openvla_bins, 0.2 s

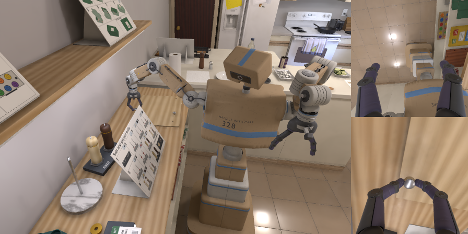R -296 -59 1567, -1 83 56, 99 -6 10, 19, tips 0 -19 146, 0 17 146. L 450 125 818, 0 83 56, -98 -12 17, 126, tips 0 75 146, 0 -74 147. Base. Camera 902, 1 -83 -56

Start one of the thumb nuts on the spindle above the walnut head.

128 98 107 128 157 148 9 128 128 128 128 128 128 128 128 128 128 128 128 255 128 128 128 128 128 128 128 128 128
